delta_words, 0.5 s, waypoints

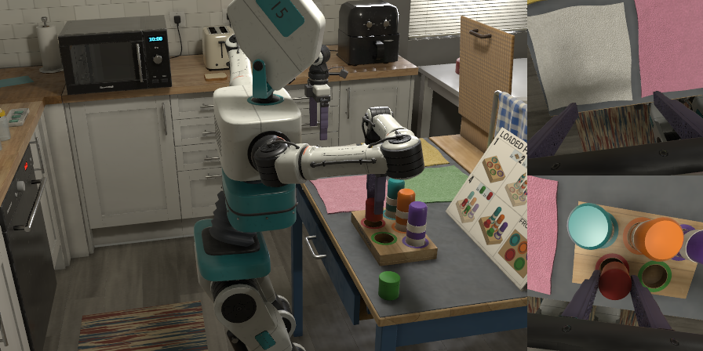R 291 820 1555, 0 100 0, 19 0 -98, 50. L 166 757 2005, 0 100 0, 17 0 -98, 128. Base. Camera 1776, -1 42 91, 100 3 0

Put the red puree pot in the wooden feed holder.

R left 1 down 8 away 7 tipaway 0 close 6 L near 1 B500500500
